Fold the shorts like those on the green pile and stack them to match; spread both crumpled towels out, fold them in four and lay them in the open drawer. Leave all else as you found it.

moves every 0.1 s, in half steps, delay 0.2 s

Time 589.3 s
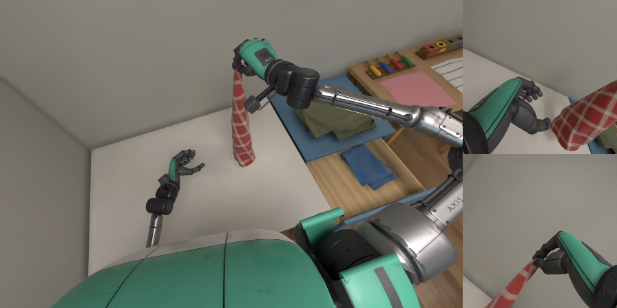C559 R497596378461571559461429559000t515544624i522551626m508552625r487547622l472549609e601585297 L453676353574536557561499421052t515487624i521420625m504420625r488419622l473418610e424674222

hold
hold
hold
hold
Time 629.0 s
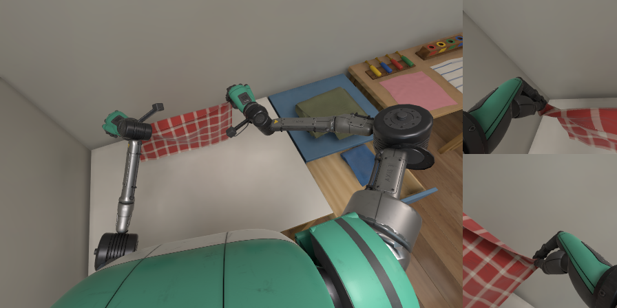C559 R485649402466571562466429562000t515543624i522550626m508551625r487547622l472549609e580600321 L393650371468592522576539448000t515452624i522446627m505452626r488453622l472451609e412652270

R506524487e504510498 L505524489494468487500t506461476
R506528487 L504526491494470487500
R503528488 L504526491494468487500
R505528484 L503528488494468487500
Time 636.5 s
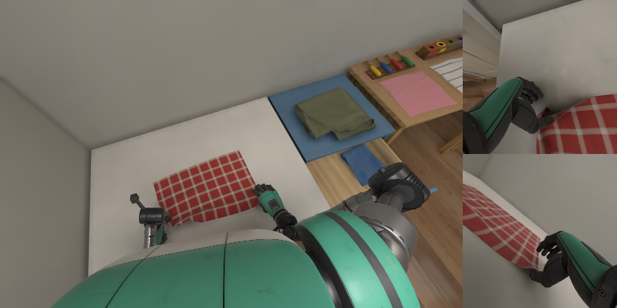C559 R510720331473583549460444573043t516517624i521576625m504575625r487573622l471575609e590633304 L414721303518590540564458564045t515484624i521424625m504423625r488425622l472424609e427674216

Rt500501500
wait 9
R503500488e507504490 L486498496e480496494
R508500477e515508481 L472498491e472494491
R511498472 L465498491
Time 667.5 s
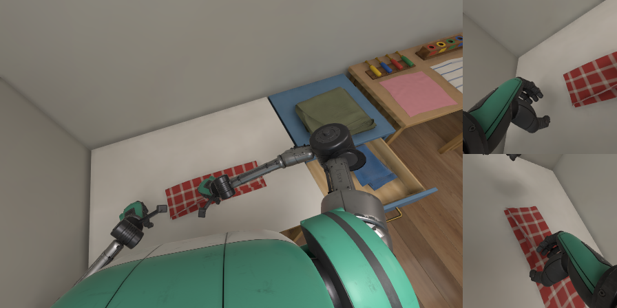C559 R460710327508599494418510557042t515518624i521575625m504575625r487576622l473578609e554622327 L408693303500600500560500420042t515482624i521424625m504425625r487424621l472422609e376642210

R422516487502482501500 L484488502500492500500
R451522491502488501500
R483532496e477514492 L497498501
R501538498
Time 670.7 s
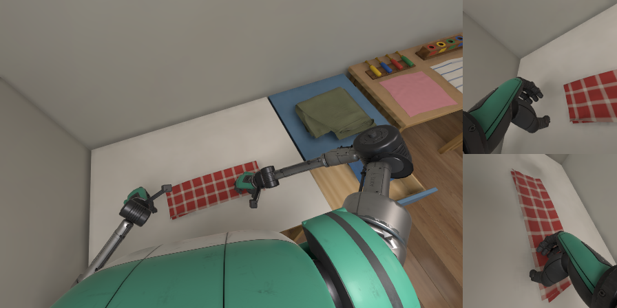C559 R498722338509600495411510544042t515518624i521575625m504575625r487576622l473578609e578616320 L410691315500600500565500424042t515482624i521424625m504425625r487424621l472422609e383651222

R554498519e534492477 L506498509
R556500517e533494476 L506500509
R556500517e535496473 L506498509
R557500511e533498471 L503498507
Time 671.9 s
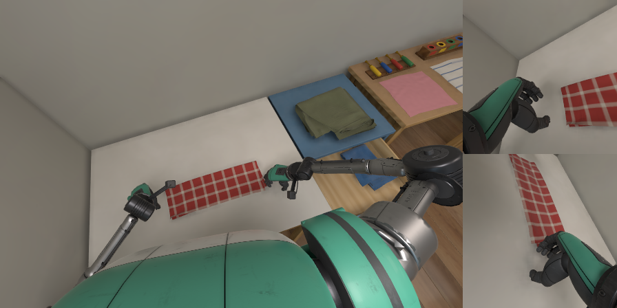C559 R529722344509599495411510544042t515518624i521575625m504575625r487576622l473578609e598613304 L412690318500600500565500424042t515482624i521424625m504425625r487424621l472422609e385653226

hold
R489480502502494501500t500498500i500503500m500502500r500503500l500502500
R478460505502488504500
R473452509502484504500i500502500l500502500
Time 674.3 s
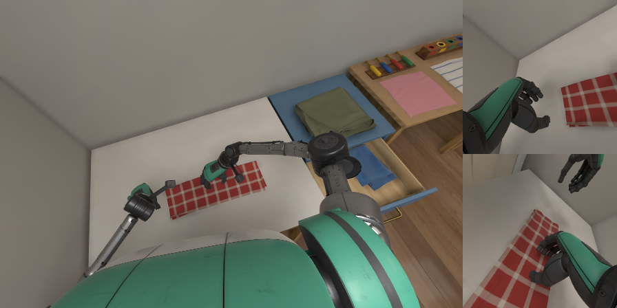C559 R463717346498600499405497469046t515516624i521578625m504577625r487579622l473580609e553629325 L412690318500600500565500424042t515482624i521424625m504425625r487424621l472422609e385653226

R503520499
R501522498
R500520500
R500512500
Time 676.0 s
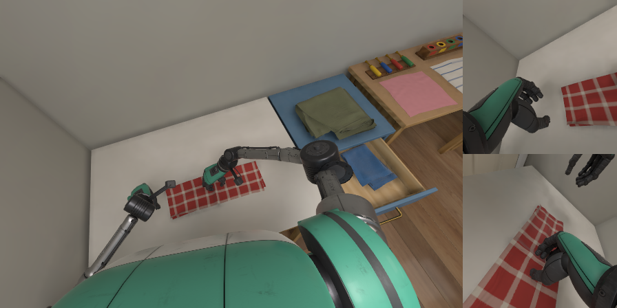C559 R463724346498600499405498468029t515521625i521565626m504565626r487563622l472569609e549634323 L412690318500600500565500424042t515482624i521424625m504425625r487424621l472422609e385653226

Rt500508500i500494500m500494500r500494499l500494500
Rt500503499i500494499m500494499r500494499l500494500
Ri500493500m500494500r500494500l500494500
Rt500502499i500494500m500495500r500495500l500494500
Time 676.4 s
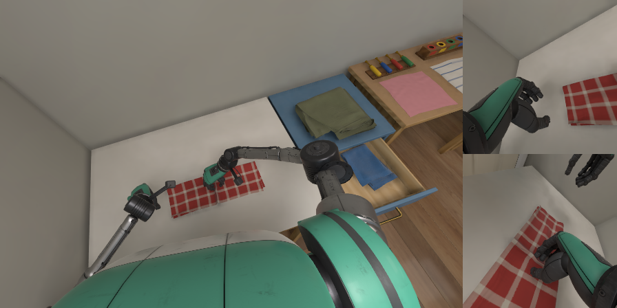C559 R463724346498600499405498468019t515524625i521558626m504558626r487556622l472562609e549634323 L412690318500600500565500424042t515482624i521424625m504425625r487424621l472422609e385653226

Ri500494500m500495500r500495500l501494500
Ri500494499m500494500r501495500l501494500
Rm500495500l500494500
Rt501512498i499495498m500498499
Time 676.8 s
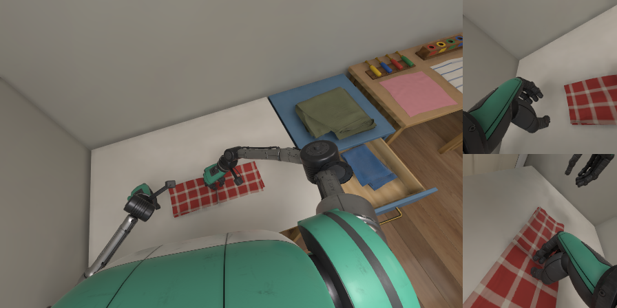C559 R463724346498600499405497468012t515524625i521550626m504551625r487549622l472554610e549634323 L412690318500600500565500424042t515482624i521424625m504425625r487424621l472422609e385653226

Rt503528492i498489495m500495496
Rt505540483i498482491m501492494
Rt505540480i499479489m501490494
R500504500i500478488
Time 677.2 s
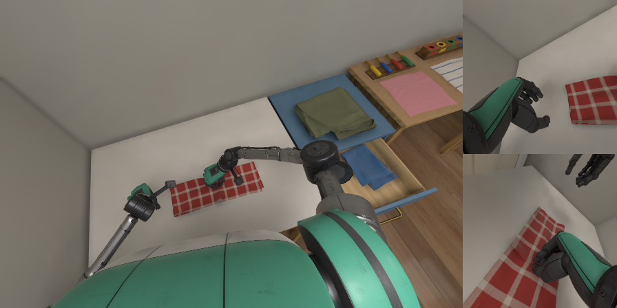C559 R463724346497600499405497468001t516532624i518547624m504548625r488547622l472549610e549634323 L412690318500600500565500424042t515482624i521424625m504425625r487424621l472422609e385653226

Rt504539480m500489495e496496502
hold
Rt504539480m499490495
Rt504540479m502490495
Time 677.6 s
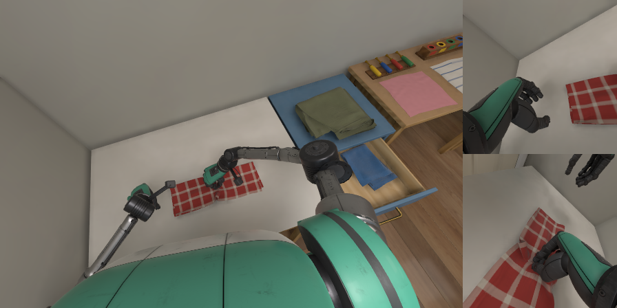C559 R462724346497600499405497468000t517533624i521547625m504546624r488546622l472549609e549634323 L412690318500600500565500424042t515482624i521424625m504425625r487424621l472422609e385653226

hold
hold
R501490498
R501476498500502500500
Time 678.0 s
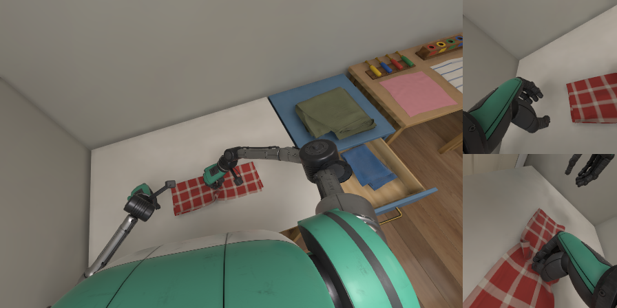C559 R462724346497600499405497468000t517533624i521548625m504545624r488546622l472549609e549634324 L412690318500600500565500424042t515482624i521424625m504425625r487424621l472422609e385654226

R503468499
R503466499500502500500
R501466498
R500466500498502499500
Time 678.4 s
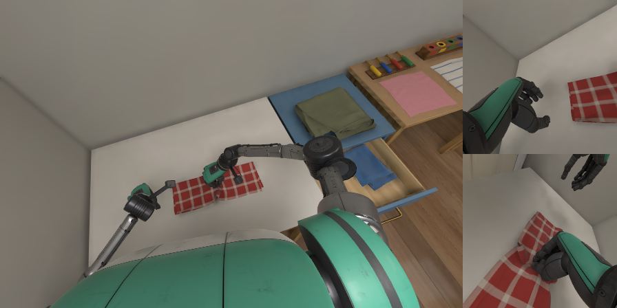C559 R463719346497600499405497469000t517534624i521548625m504545624r488546622l472549609e551631325 L412691318500600500565500424042t515482624i521424625m504425625r487424621l472422609e385654226

R501466498
R501466498501502498500
R501466498e509472508
R500468500500502500500e507474507
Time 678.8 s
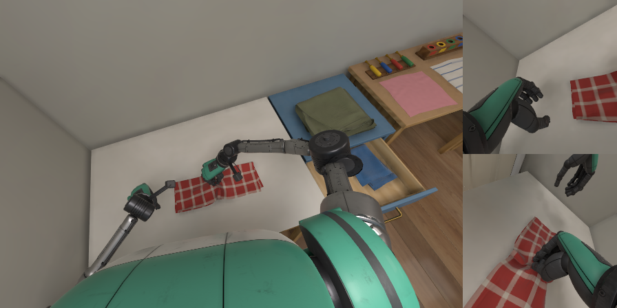C559 R463712346498600499405498470000t517534624i521548625m504544624r488546622l472549609e554627326 L412691318500600500565500424042t515482624i521424625m504425625r487424621l472422609e385654226

R502480501
hold
hold
hold
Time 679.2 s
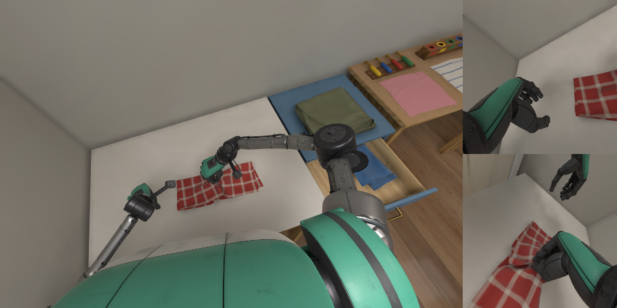C559 R463707346498600499404498472000t517534624i521548625m504544624r488546622l472549610e555622327 L412690318500600500565500424042t515482624i521424625m504425625r487424621l472422609e385654226

hold
R499512497 L507510512500506500500
R501522498 L512518525502512501500
R502528501 L518522531502514501500
R502528501 L518524531500512500500
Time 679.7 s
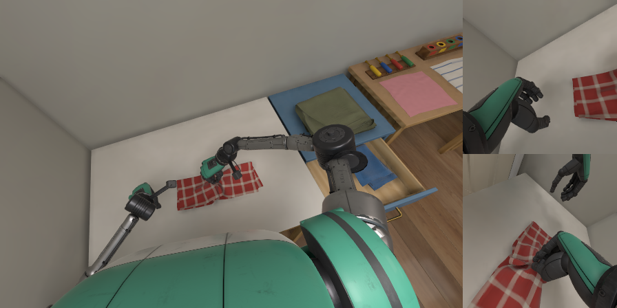C559 R463708345498600499404498471000t517534624i521548625m504544624r488546622l472549610e555623327 L413692320500600500563500422042t515482624i521424625m504425625r487424621l472422609e385654226

R500526500 L518524531500512500500
R500526500 L516522530502514501500
R500526500 L516522530502514501500
R501528498 L515522529503512499500
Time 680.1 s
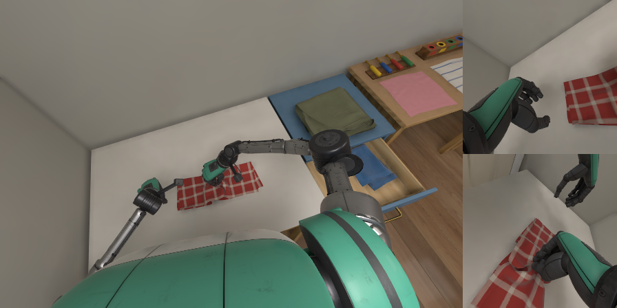C559 R463714346498600499404498471000t517534624i521548625m504544624r488546622l472549610e554627326 L417697327499600500555500417042t515482624i521424625m504425625r487424621l472422609e388656231

R502526501 L516522530503512499500
R501524498 L516520527502512501500
R500516500 L510512518500508500500
hold
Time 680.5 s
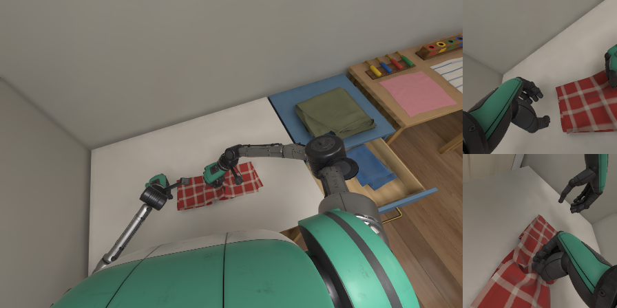C559 R464720346498600499404498472000t517534624i521548625m504544624r488546622l472549609e552630325 L420702333499600501547502412042t515482624i521424625m504425625r487424621l472422609e390658234

hold
hold
Rt503539480
Rt502532486i498484492m501498498r499505501l499504501
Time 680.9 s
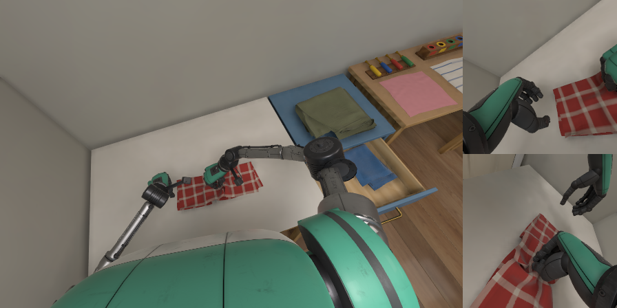C559 R464722346498600499404498472000t517534624i521548625m504544624r488546622l472549610e551632324 L421703335499600501545501410042t515482624i521424625m504425625r487424621l472422609e391658236

Rt499510497i500504500m500512501r499513501l498515501
Rt498488501i500522501m500523502r499522500l499523501
Rt497481501i499523500m499526501r500521500l501520499
Rr501513499
Rt499489500i500510499r501509499l502507499
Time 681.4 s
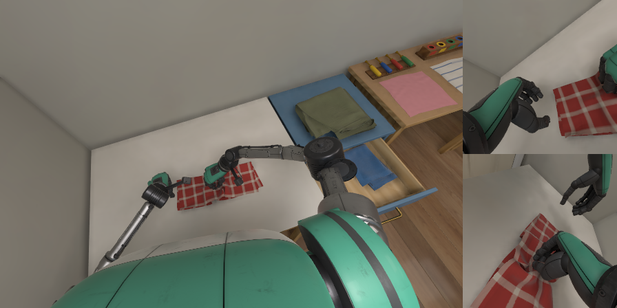C559 R464722346498600499404498472004t517537623i521555626m504556625r487559623l470563611e551632324 L421703335499600501545501411042t515482624i521424625m504425625r487424621l472422609e391658236

Rt500497500i500504500m500503500
Rr500503500
Rt500501500
hold
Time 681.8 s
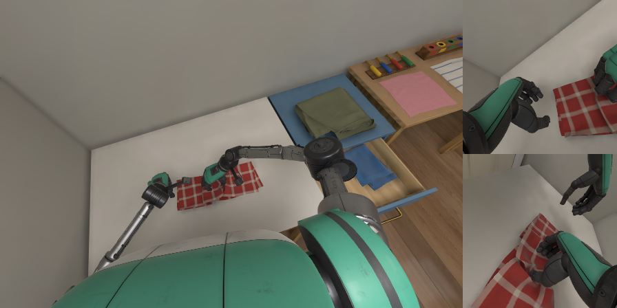C559 R464722346498600499404498472042t515517624i521575625m504575625r488575621l472577610e551632324 L421703335499600501545501411042t515482624i521424625m504425625r487424621l472422609e391658236

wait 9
R503480499501500498500e504478508 L507508504502504501500
R507460500501500496500 L513514509502506501500
R507450500501500496500 L515516510502506501500
R512458500501500496500 L515518510500506500500
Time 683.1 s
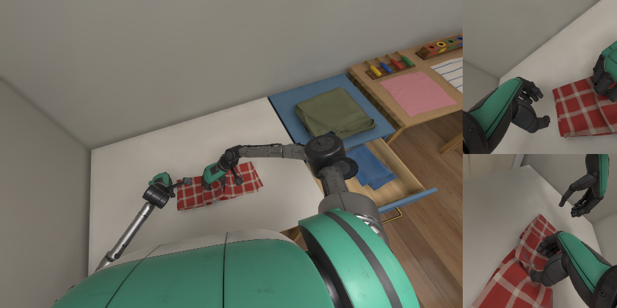C559 R464719346499600500404499472042t515518624i521575626m504575625r488576622l473577610e552630325 L422704335499600502543502410042t515482624i521424625m504425625r487424621l472422609e392658236

R544476510502500494500 L513520509500506500500
R576496519502500494500 L512522508
R594506524502500494500e557488490 L512522508
R597508523501500496500e556488487 L512522508500502500500
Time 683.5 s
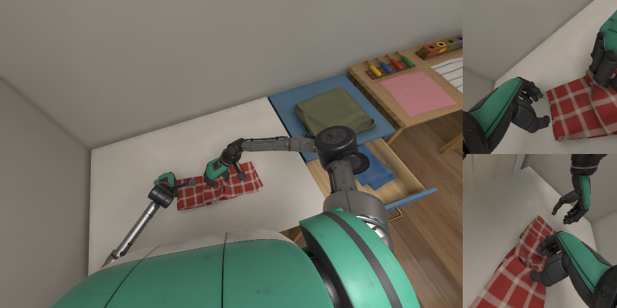C559 R471712347503600501404503472042t515518624i521575626m504575625r488576622l473577610e557623326 L425708337499600502539502408042t515482624i521424625m504425625r487424621l472422609e394659238

R596508525501500496500e554492483 L512522508
R594510524502500494500e551494481 L510522507501502498500
R593508523502500494500e546492480 L510522507503504499500
R587508521500500493500 L511522505
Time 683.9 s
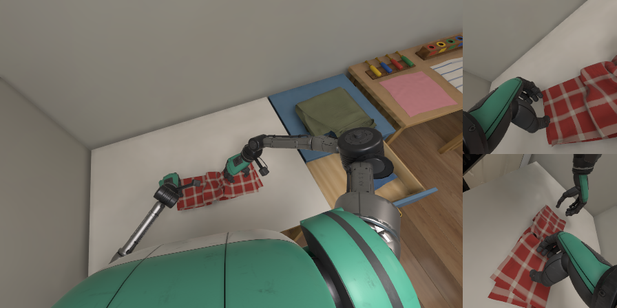C559 R492714352506600502404507472042t515518624i521575626m504575625r488576622l473577610e569621323 L428713339499600502538502408042t515482624i521424625m504425625r487424621l472422609e396661239

R555514515 L508524503
R523522505 L504526501
R504526501 L500526500e502502504
R500526500 L500524500
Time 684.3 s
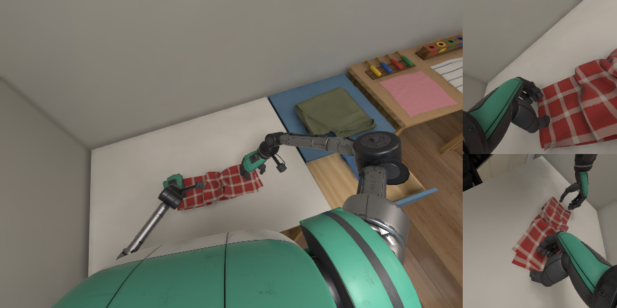C559 R507717356510600502405510472042t515518624i521575626m504575625r488576622l473577610e577621319 L429718340499600503537503407042t515482624i521424625m504425625r487424621l472422609e398662240

R501526498 L500524500
R503522499 L501522498
R509514504 L494514494
R514504507 L488504490
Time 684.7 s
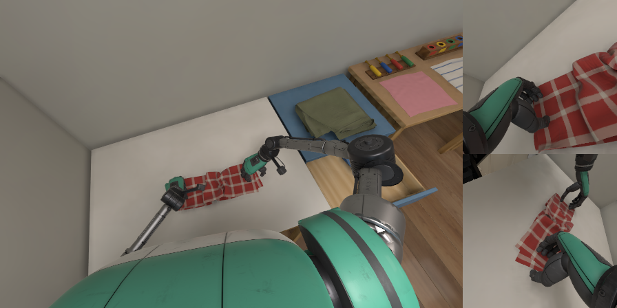C559 R507722356510599502405510472042t515518624i521575626m504575625r488576622l473577610e576624319 L429724340499600503537503407042t515482624i521424625m504425625r487424621l472422609e399662240

R519502508 L483502486
R519502508 L482500488
R519502510i501499500 L482500488
R519502510 L482500488
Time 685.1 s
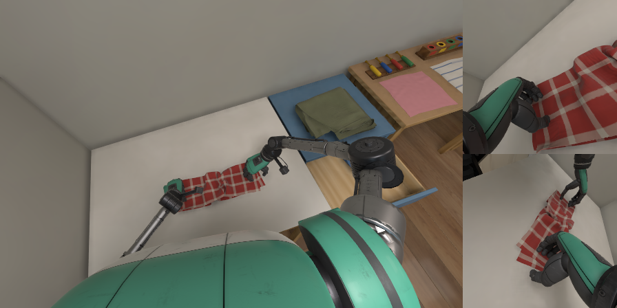C559 R510723357510600502405510472042t515518624i521576626m504575625r488576622l473577610e576625319 L427725338499600503537503407041t515481624i521424625m504425625r487424621l472422609e398662238

R519502510 L483500486
R519502508i500499499 L484502487
R519502508 L484502487t499500501
R519502510 L483500486
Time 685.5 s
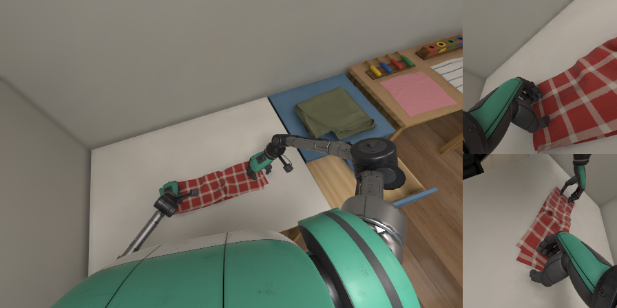C559 R514723359509600502405510472042t515518624i521575626m504575625r488576622l473577610e577625318 L423725335499600503537503407041t515481624i521424625m504425625r487424621l472422609e396661235

R519502510 L483500486
R519502510i500501501e502494501 L482502488t499502500
R513502506 L488502492t498502500
R507502504501500498500
